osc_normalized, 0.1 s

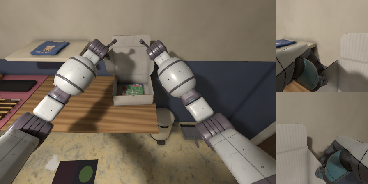R 972 -115 1084, 53 21 -82, 67 -69 26, 3, tips 26 43 153, 30 72 156, 6 62 152. L 972 219 1088, 53 -20 -83, -67 -69 -26, 2, tips 24 -46 153, 30 -70 156, 6 -65 153. Base. Head 0 43. Camera 165 0 1504, 73 0 -68, 0 -100 0

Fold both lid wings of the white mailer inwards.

[-0.009, -0.008, -0.004, -0.019, 0.000, 0.018, 0.76, -0.013, -0.026, 0.000, 0.004, 0.039, -0.003, 0.000, 0.042, 0.006, -0.005, 0.013, -0.006, 0.017, 0.004, -0.025, 0.80, -0.006, 0.027, 0.000, 0.000, -0.032, -0.001, 0.000, -0.041, 0.007, 0.000, 0.000, 0.000, 0.000, 0.000]
